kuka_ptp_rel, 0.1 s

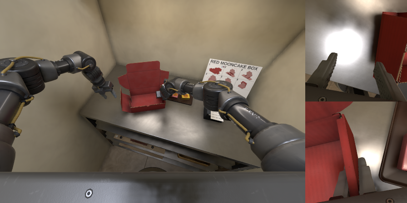R joints 65 4 -103 47 -36 -25 117, 690 -71 873, 50 8 -86, 16 -99 0, 9. L joints 81 30 -105 63 -63 10 124, 611 284 967, 1 -18 -98, -2 -98 18, 62. Torso joints 907. Base. Head 0 54. Camera 118 0 1594, 58 0 -81, 0 -100 0

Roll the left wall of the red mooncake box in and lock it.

R: GRIP(7.8)
L: PTP_REL {A1 -1.82, A2 0.30, A3 1.29, A4 -0.86, A5 2.48, A6 1.63, A7 -0.88}
